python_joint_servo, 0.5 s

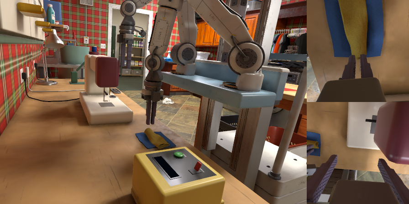R joints 11 1 129 0 50 -11, 560 -238 275, 0 0 -100, 0 -100 0, 80. L joints -44 38 132 2 10 133, 503 -36 62, 0 0 -100, 100 0 0, 9. Torso joints 709. Camera 841 669 344, -43 -87 -24, -90 42 8
right.servo_j([0.188, 0.010, 2.256, 0.000, 0.876, -0.187])
right.gripper.move(0.080)
left.servo_j([-0.775, 0.662, 2.310, 0.031, 0.171, 2.315])
left.gripper.move(0.009)
torso.move(0.709)

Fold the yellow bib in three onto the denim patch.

left.servo_j([-0.775, 0.776, 2.295, -0.043, 0.070, 2.380])
